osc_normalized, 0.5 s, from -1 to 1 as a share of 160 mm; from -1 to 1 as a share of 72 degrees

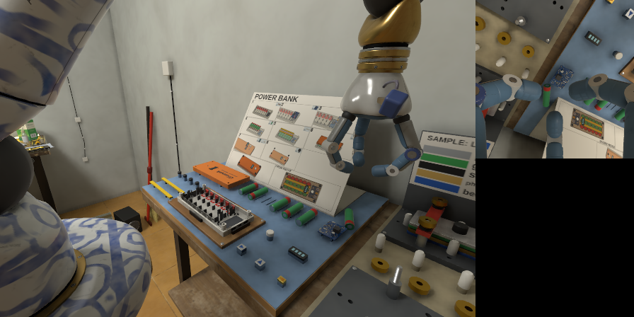R 542 -157 1040, -1 1 -100, -19 98 1, 32, tips 0 -23 133, 21 12 133, -21 12 133. Base. Camera 197 -349 1184, 48 81 -33, 86 -51 -1

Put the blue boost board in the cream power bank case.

[0.176, 0.213, -0.587, -0.005, 0.002, -0.447, 0.67, 0.000, 0.019, -0.012, -0.029, -0.017, -0.012, 0.028, -0.015, -0.012, 0.000, 0.000, 0.000]
